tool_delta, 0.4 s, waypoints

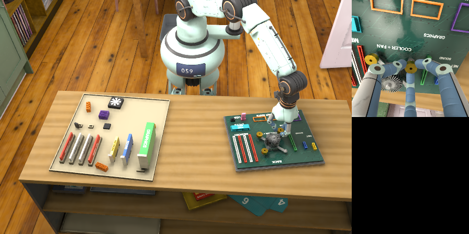R 377 1109 927, 1 100 0, 95 -1 -31, 19, tips 0 -17 146, 16 10 146, -15 9 146. Base. Camera 1176, -3 74 67, 100 4 0

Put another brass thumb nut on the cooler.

R500500512500500500485t500505498i493496497m507496496
